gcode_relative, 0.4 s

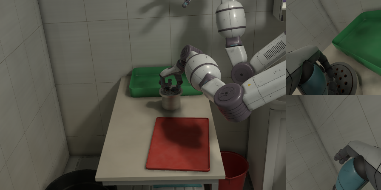R 703 -336 536, 74 52 -42, 66 -70 28, 119, tips 21 -14 152, 30 130 154, 6 130 155. L 732 -174 95, 4 0 -100, -98 18 -4, 2, tips 25 -41 133, 28 -71 135, 9 -56 78. Camera 480 1485 947, 21 -86 -46, -98 -20 -7

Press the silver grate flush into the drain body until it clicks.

T2 G91 G1 X-0.1 Y0.1 Z-11.8 A0.0 B0.0 C0.0 S0.0
T2 M100 (thumb) -2.0 -0.6 0.1
